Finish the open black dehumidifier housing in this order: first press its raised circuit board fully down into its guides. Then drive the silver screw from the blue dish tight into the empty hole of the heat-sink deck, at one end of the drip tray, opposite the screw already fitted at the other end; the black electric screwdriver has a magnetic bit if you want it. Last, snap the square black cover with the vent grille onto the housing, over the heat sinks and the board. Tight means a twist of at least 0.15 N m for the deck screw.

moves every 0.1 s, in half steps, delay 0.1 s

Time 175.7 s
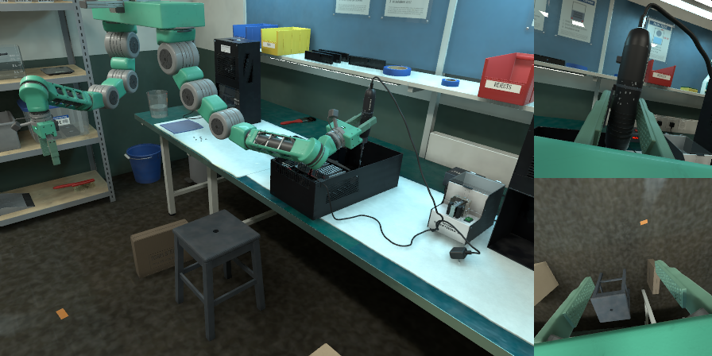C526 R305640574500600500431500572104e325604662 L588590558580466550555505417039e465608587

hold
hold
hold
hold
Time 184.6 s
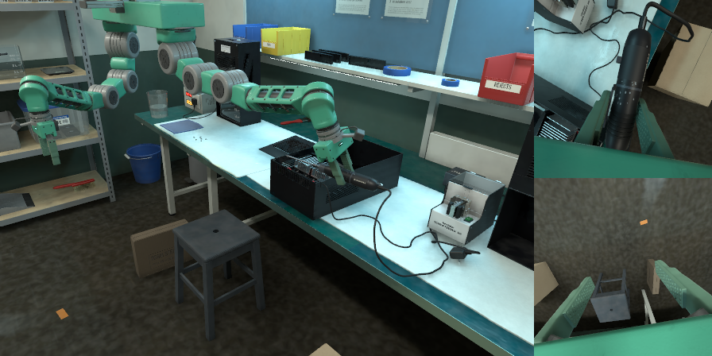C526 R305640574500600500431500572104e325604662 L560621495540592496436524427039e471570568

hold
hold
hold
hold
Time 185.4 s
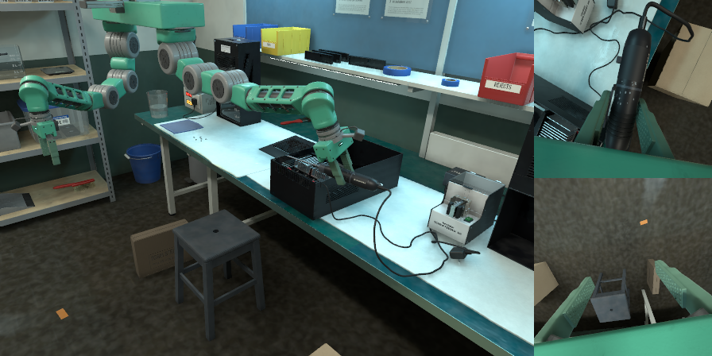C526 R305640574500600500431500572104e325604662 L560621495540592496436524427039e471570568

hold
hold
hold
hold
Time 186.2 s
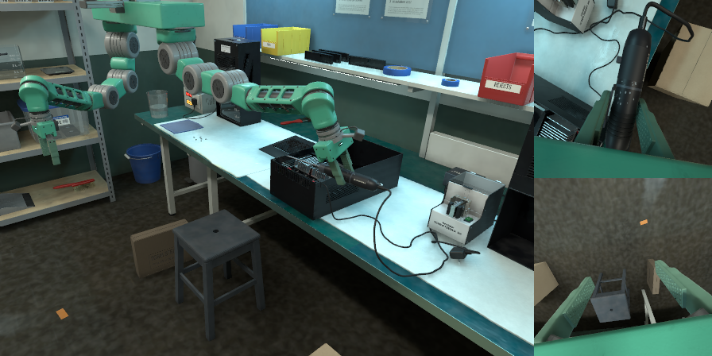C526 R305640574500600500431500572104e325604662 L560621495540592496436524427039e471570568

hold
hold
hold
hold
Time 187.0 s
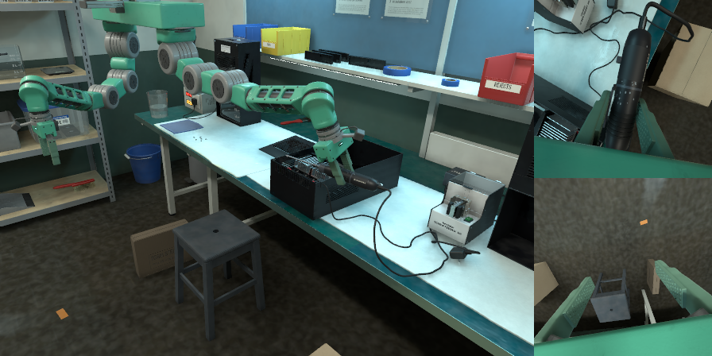C526 R305640574500600500431500572104e325604662 L560621495540592496436524427039e471570568

hold
hold
hold
hold
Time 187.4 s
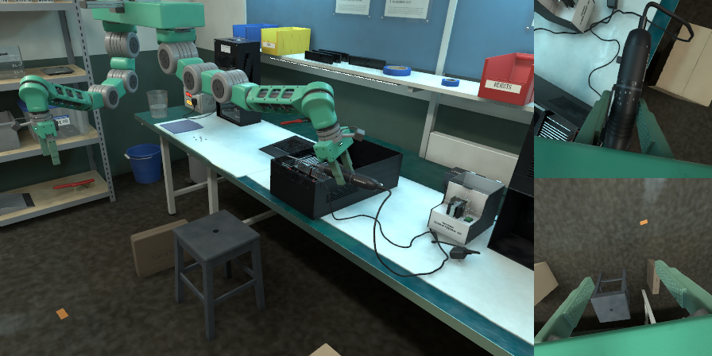C526 R305640574500600500431500572104e325604662 L560621495540592496436524427039e471570568

hold
hold
hold
hold
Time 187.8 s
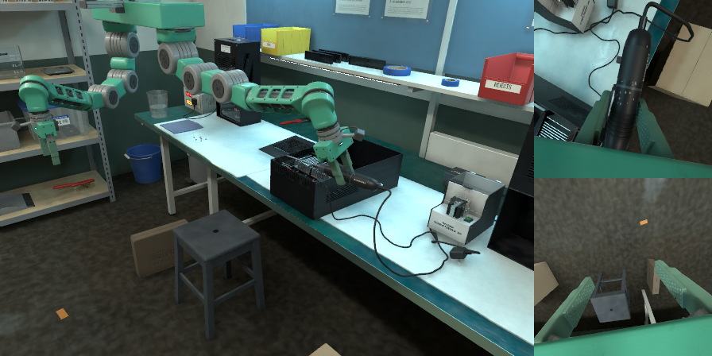C526 R305640574500600500431500572104e325604662 L560621495540592496436524427039e471570568

hold
hold
hold
hold
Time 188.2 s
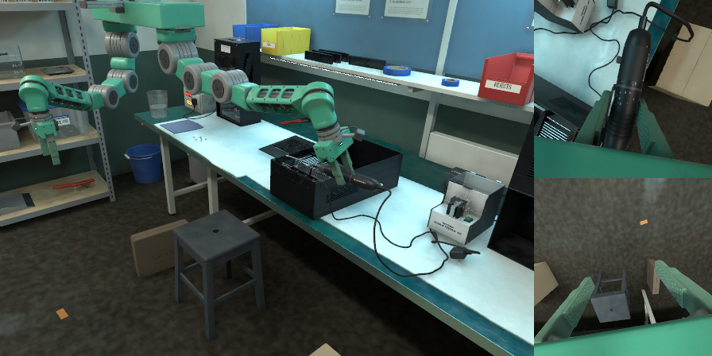C526 R305640574500600500431500572104e325604662 L560621495540592496436524427039e471570568

hold
hold
hold
hold
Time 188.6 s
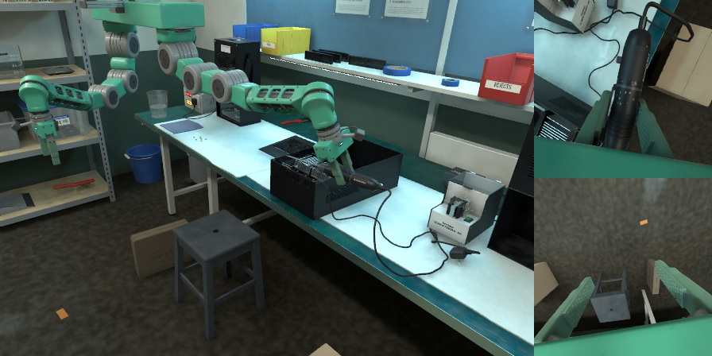C526 R305640574500600500431500572104e325604662 L560621495540592496436524427039e471570568

hold
hold
hold
hold
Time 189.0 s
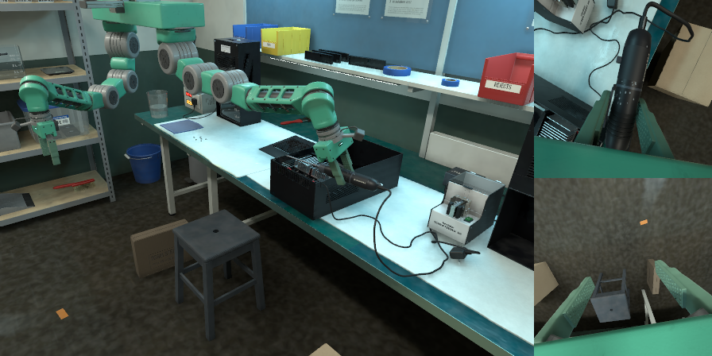C526 R305640574500600500431500572104e325604662 L560621495540592496436524427039e471570568

hold
hold
hold
hold
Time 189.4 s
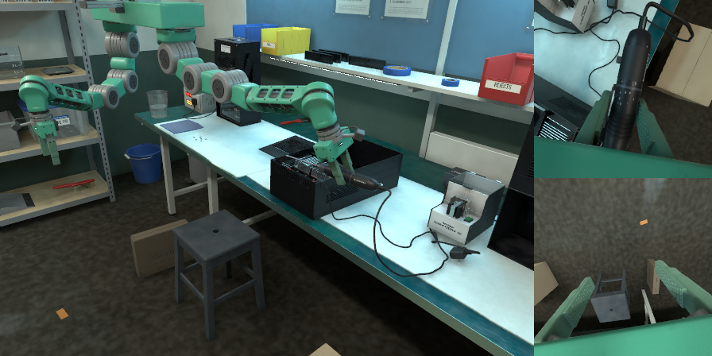C526 R305640574500600500431500572104e325604662 L560621495540592496436524427039e471570568

hold
hold
hold
hold
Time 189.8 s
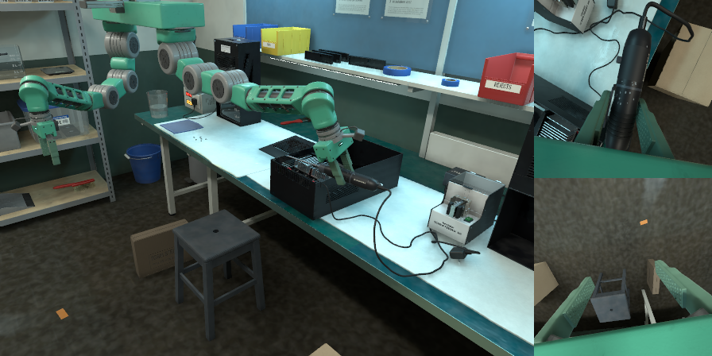C526 R305640574500600500431500572104e325604662 L560621495540592496436524427039e471570568

hold
hold
hold
hold
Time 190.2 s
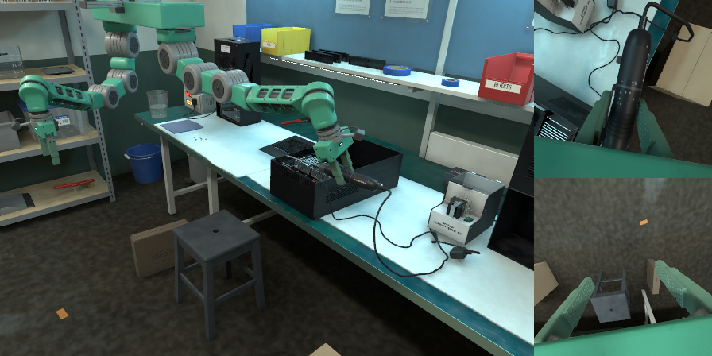C526 R305640574500600500431500572104e325604662 L560621495540592496436524427039e471570568

hold
hold
hold
hold
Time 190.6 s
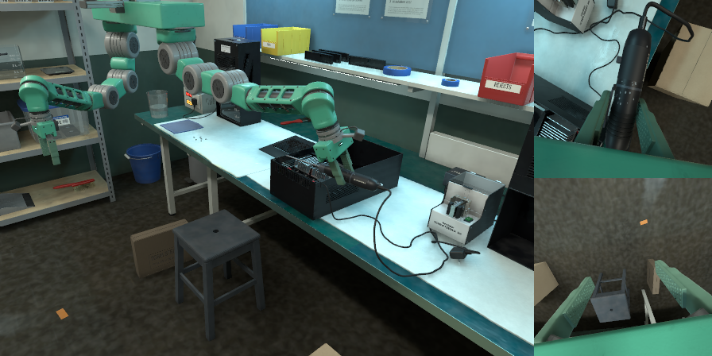C526 R305640574500600500431500572104e325604662 L560621495540592496436524427039e471570568

hold
hold
hold
hold
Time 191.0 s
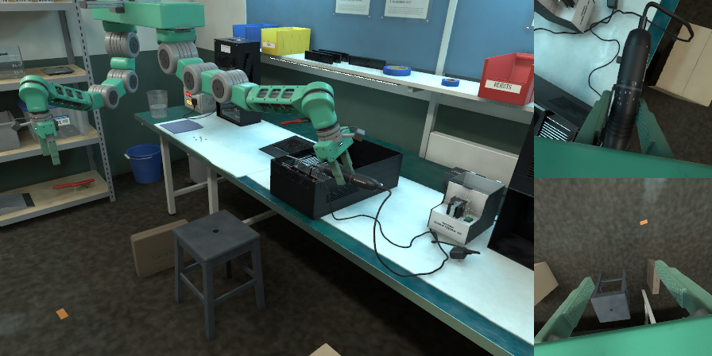C526 R305640574500600500431500572104e325604662 L560621495540592496436524427039e471570568

hold
hold
R501508499e500510500 L501504499e501502499
R501518499e500520500 L501514499e501512499
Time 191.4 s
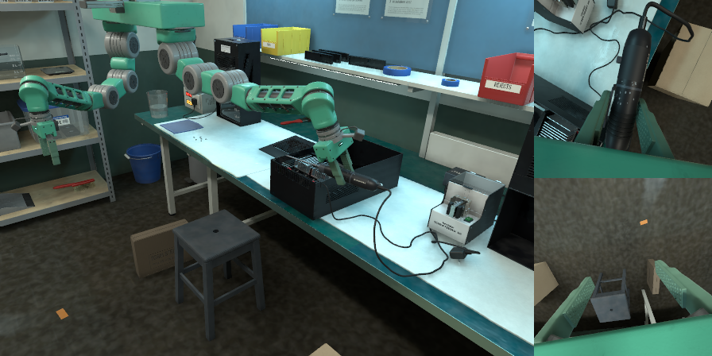C526 R305640574500600500431500572104e325604662 L560621495540592496436524427039e471570568

R500532500e500532500 L501528499e501528499
R500540500e500542500 L501538499e501542499
R500552500e500550500 L501548499e500550500
R501562499e501556501 L501558499e500554500
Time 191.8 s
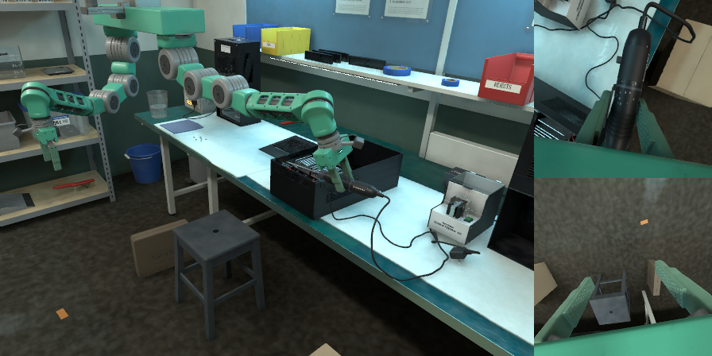C526 R305647574500600500431500572104e325610662 L560628495540592496436524427039e471575567

R501560499e501556501 L501556499e500554500
R501554499e500552500 L499550499e500554500
R501546499e500548500 L500542497e500550500
R501546499e500548500 L500542497e501548499
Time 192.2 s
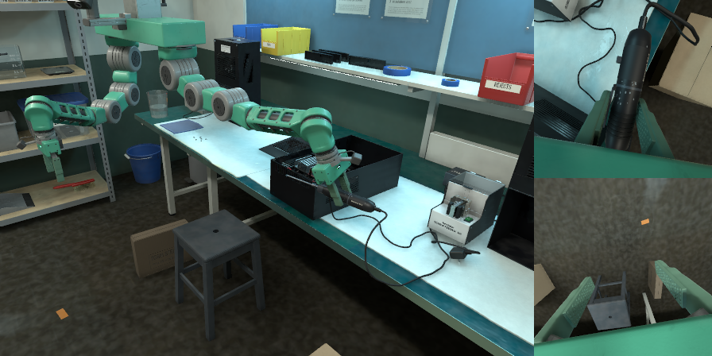C526 R305658574499600500431500572104e325621662 L560639495540592496436524427039e471585568

R501548499e500550500 L501544499e501548499
R501548499e500550500 L501546499e500550500
R501548499e500548500 L500546500e501550499
R501548499e500548500 L501544499e501548499
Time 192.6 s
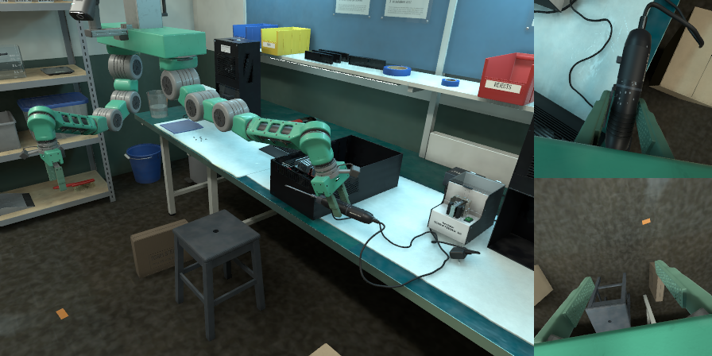C526 R305667574499600500431500572104e325630662 L560649495540592496436524427039e471594568

R501548499e500548500 L501542499e501548499
R501548499e500548500 L501544499e501548499
R501546499e500546500 L501542499e501546499
R500544500e500546500 L501542499e501546499
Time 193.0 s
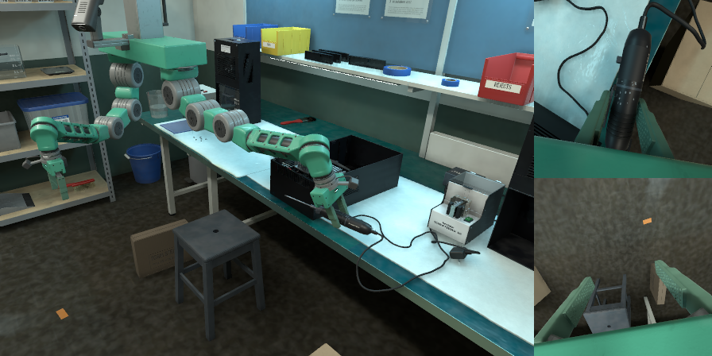C526 R305677574500600500431500572104e325639662 L560658495540592496436524427039e471604568

R500546500e500548500 L501542499e501546499
R501548499e500548500 L501544499e500548500
R501544499e500544500 L500540500e500546500
R501534499e499538499 L500530497e501540499
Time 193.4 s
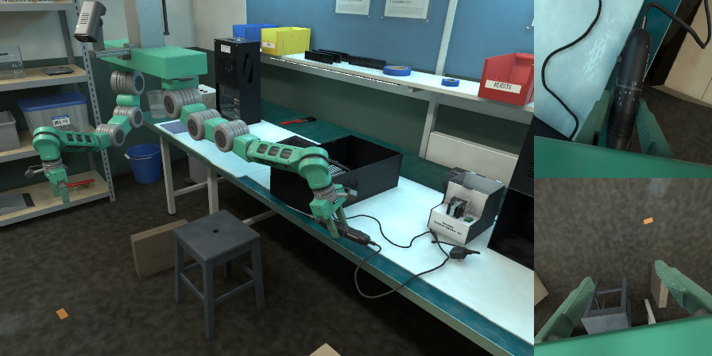C526 R305686574500600500431500572104e325649662 L560667495540592496436524427039e471613568

R501524499e499530499 L500518497e501530499
Le501516499
hold
L501498499
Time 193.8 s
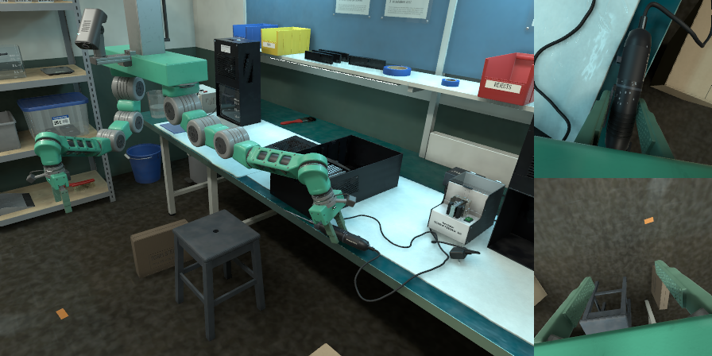C526 R305690574500600500431500572104e325654662 L560671495540592495436524427039e471619568

hold
hold
hold
hold
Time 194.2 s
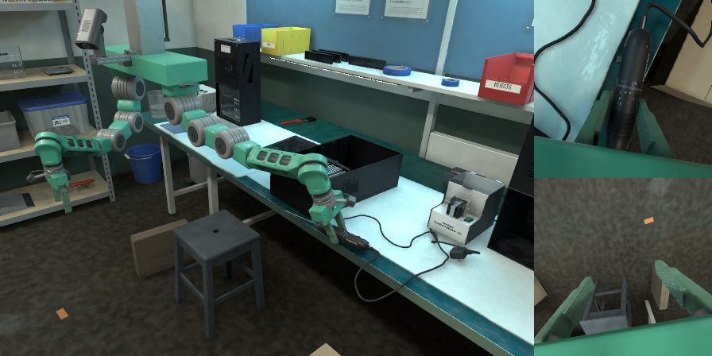C526 R305690574500600500431500572104e325654662 L559671495540592495436524427039e471619568

hold
hold
hold
hold
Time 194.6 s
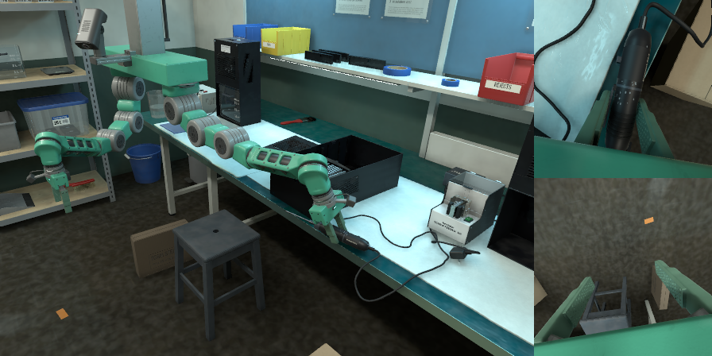C526 R305690574500600500431500572104e325654662 L560671495540592495436524427039e471619568

hold
hold
hold
hold
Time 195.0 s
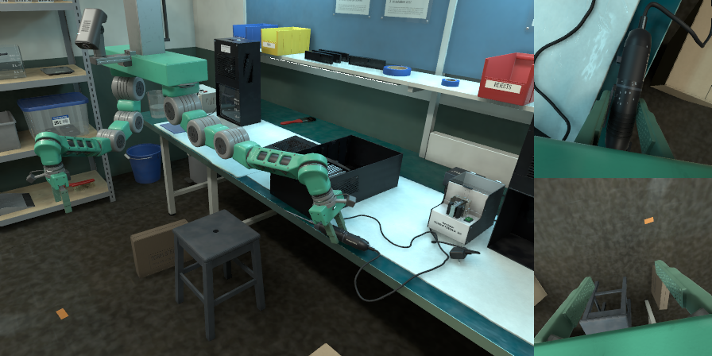C526 R305690574500600500431500572104e325654662 L560671495540592495436524427039e471619568

hold
hold
hold
hold
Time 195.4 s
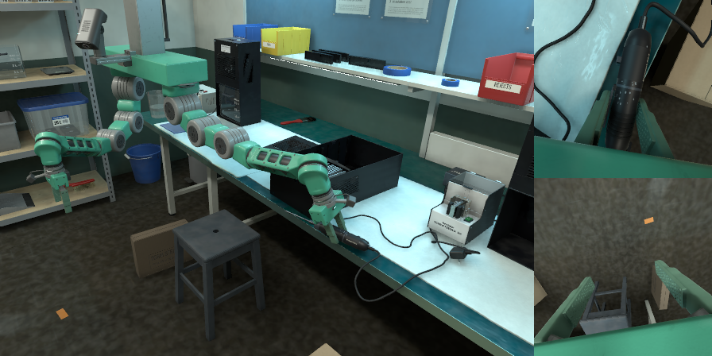C526 R305690574500600500431500572104e325654662 L560671495540592495436524427039e471619568

hold
hold
hold
hold
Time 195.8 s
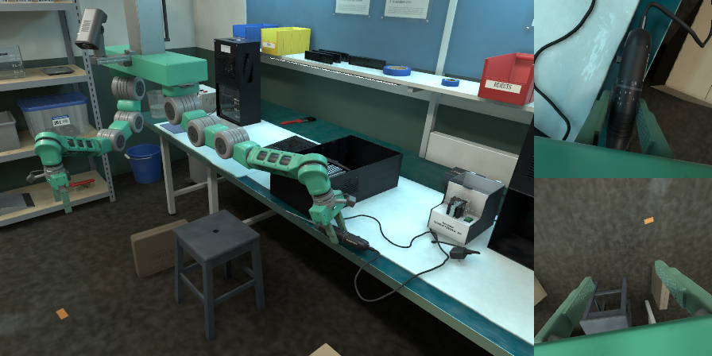C526 R305690574500600500431500572104e325654662 L560671495540592495436524427039e471619568

hold
hold
hold
hold
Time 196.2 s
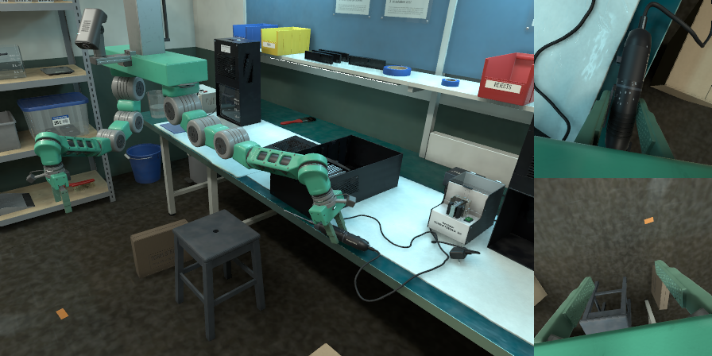C526 R305690574500600500431500572104e325654662 L560671495540592495436524427039e471619568

hold
hold
hold
hold
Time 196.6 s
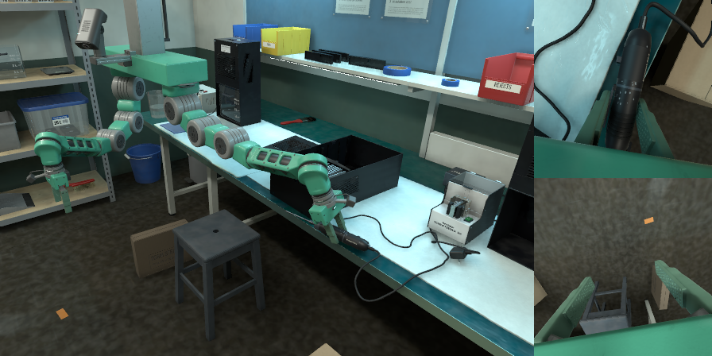C526 R305690574500600500431500572104e325654662 L560671495540592495436524427039e471619568

hold
hold
hold
hold
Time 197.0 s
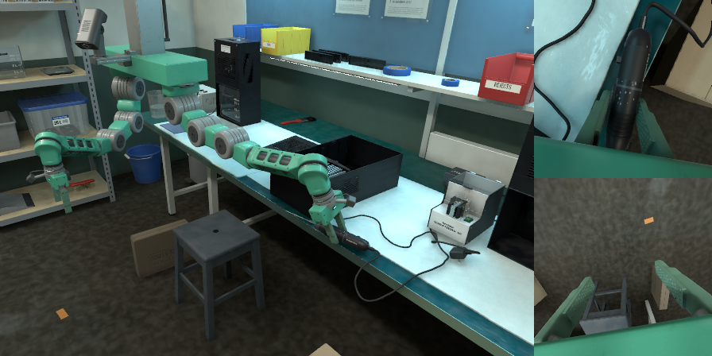C526 R305690574500600500431500572104e325654662 L560671495540592495436524427039e471619568

hold
hold
hold
hold
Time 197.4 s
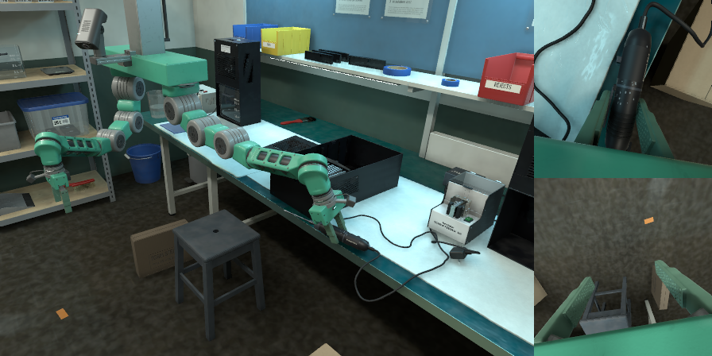C526 R305690574500600500431500572104e325654662 L560671495540592495436524427039e471619568

hold
hold
hold
hold
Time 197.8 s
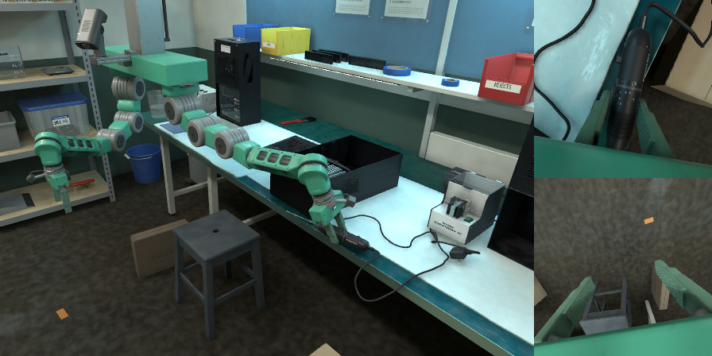C526 R305690574500600500431500572104e325654662 L560671495540592495436524427039e471619568

hold
hold
hold
hold
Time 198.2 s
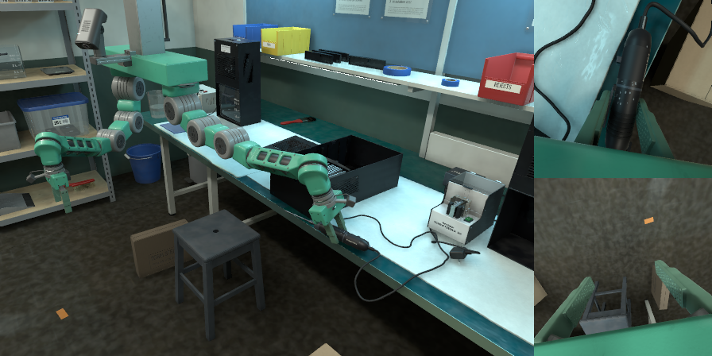C526 R305690574500600500431500572104e325654662 L560671495540592495436524427039e471619568

hold
hold
hold
hold
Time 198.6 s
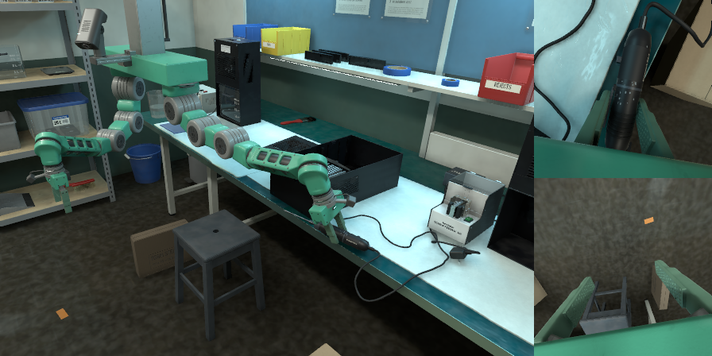C526 R305690574500600500431500572104e325654662 L560671495540592495436524427039e471619568

hold
hold
hold
hold
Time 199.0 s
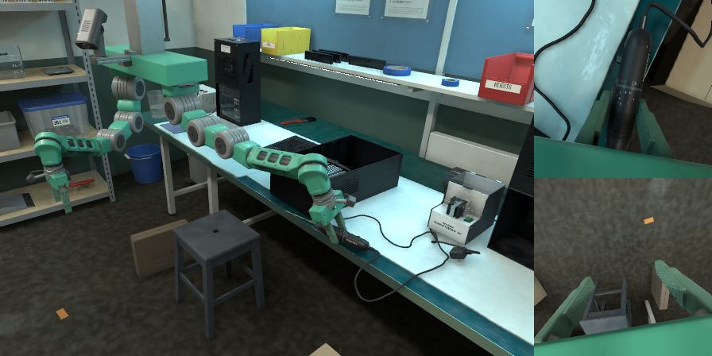C526 R305690574500600500431500572104e325654662 L560671495540592495436524427039e471619568

hold
hold
hold
hold
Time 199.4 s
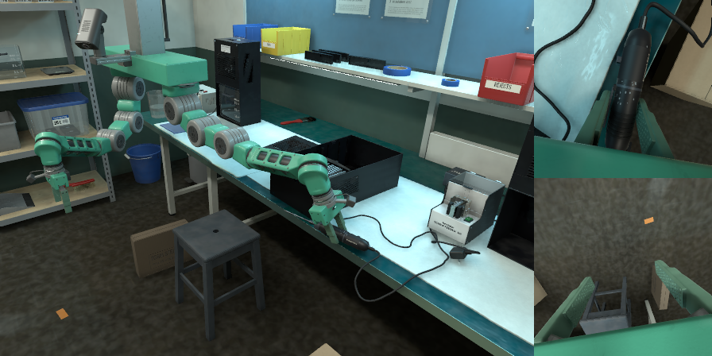C526 R305690574500600500431500572104e325654662 L560671495540592495436524427039e471619568

hold
hold
hold
hold
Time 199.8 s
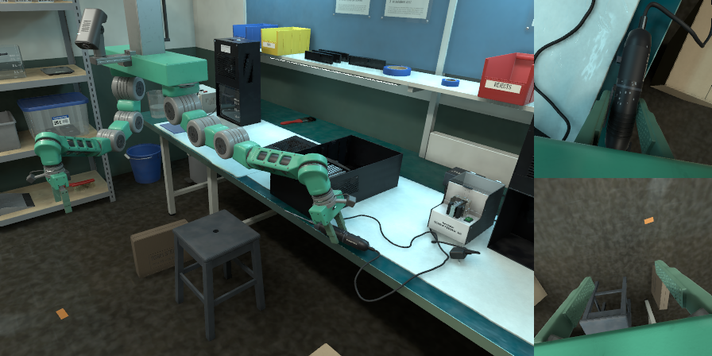C526 R305690574500600500431500572104e325654662 L560671495540592495436524427039e471619568

hold
hold
hold
hold
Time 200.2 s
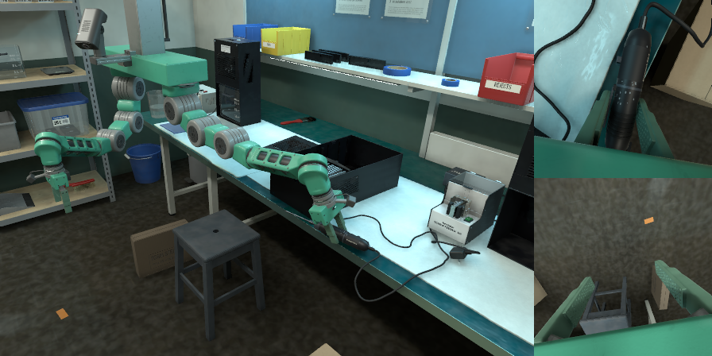C526 R305690574500600500431500572104e325654662 L560671495540592495436524427039e471619568

L503498500499500501500
L504498499497500503500
L506498500496500504500
L506498500496500504500
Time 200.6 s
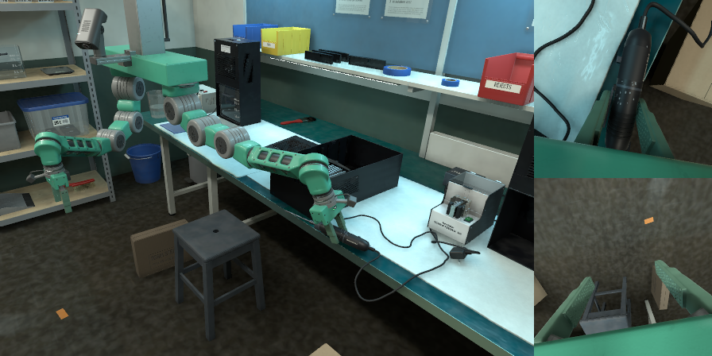C526 R305690574500600500431500572104e325654662 L560671495538592494436522427039e471619568

L504500502496500504500
L504502502
L503504500
L501506499497500500514
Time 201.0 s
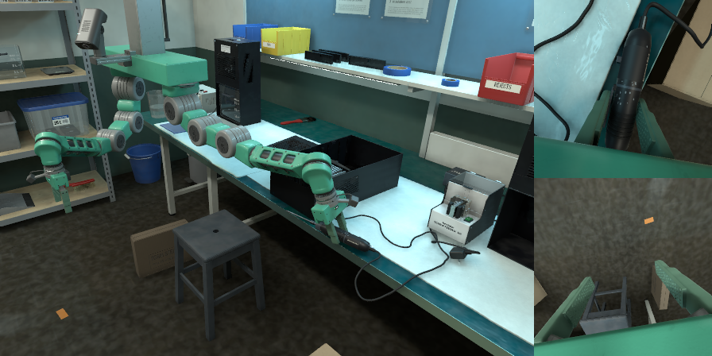C526 R305690574500600500431500572104e325654662 L560672496536593492435519426039e472619569

L501506499
L503506500500500500500
L501504501
hold
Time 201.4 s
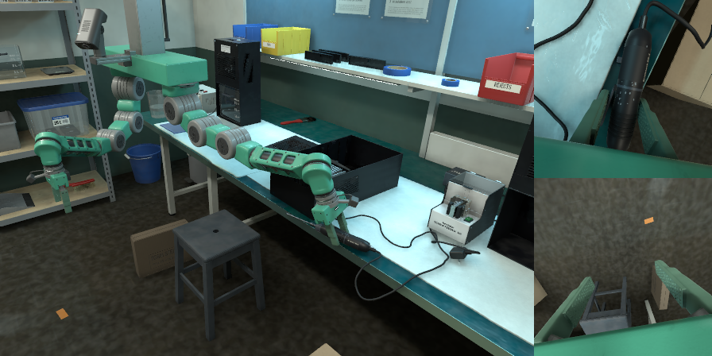C526 R305690574500600500431500572104e325654662 L561673495536593491435519426047e472620569

hold
hold
hold
hold
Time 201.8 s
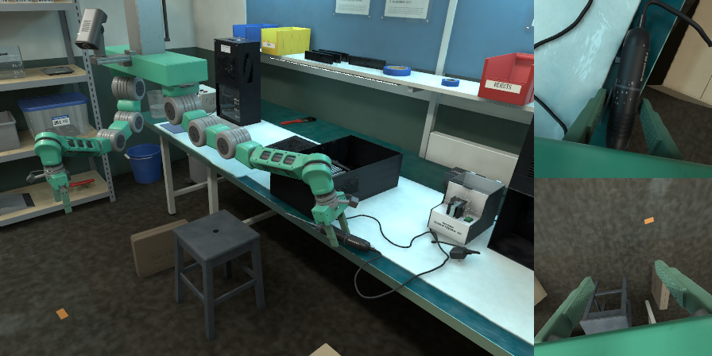C526 R305690574500600500431500572104e325654662 L561673495536593492435519426053e472620569

hold
hold
hold
L499502501
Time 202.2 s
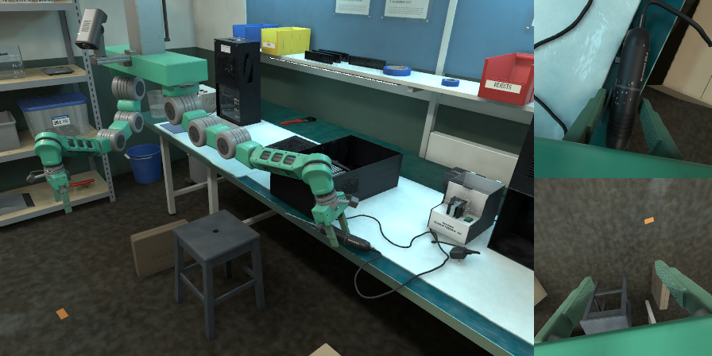C526 R305690574500600500431500572104e325654662 L561673495536593492435519426053e472620569

L499504501
hold
hold
hold
L496476498
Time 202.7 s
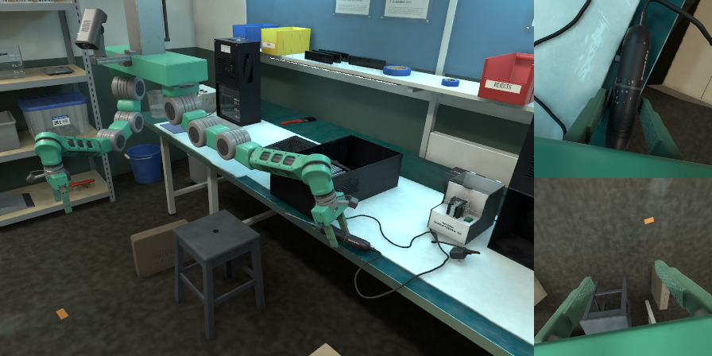C526 R305690574500600500431500572104e325654662 L560673496536593492435519426053e472621569

L490452495500500500483
L477438496499502493500e481530504
Re500500500 L465446503499504487500e467574509
L444464513498506480500
